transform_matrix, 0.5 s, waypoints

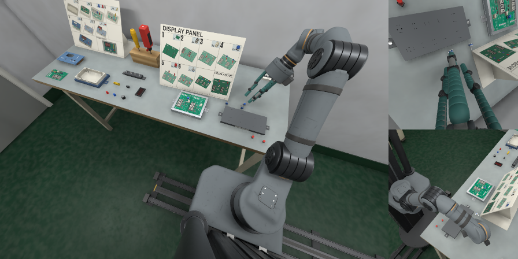R 560 74 64, -29 37 -88, -38 80 47, 41. Base. Camera 0 189 635, 44 16 -88, 33 -94 0
matrix: -0.877 -0.382 -0.290 0.560 -0.472 0.798 0.375 0.074 0.088 0.465 -0.881 0.064; gripper: 0.041
base: 0.000 0.000 0.000

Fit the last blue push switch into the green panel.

matrix: -0.914 0.168 -0.370 0.564 0.019 0.927 0.374 0.075 0.406 0.335 -0.850 0.045
